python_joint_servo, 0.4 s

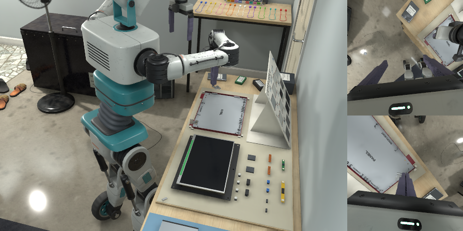R joints 91 18 -98 74 -87 82 70, 535 -87 96, 0 0 -100, 24 97 0, 1. L joints 117 27 -95 85 -67 99 -121, 475 119 313, 0 0 -100, 0 -100 0, 128. Torso joints 389. Base. Camera -660 -1162 1003, 53 62 -58, 77 -64 1
right.servo_j([1.581, 0.323, -1.716, 1.297, -1.524, 1.438, 1.217])
right.gripper.move(0.001)
left.servo_j([2.034, 0.466, -1.666, 1.485, -1.168, 1.719, -2.111])
left.gripper.move(0.128)
torso.move(0.389)
base.move(0.000, 0.000, 0.000)

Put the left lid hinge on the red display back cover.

right.servo_j([1.584, 0.316, -1.718, 1.341, -1.528, 1.436, 1.565])
right.gripper.move(0.000)
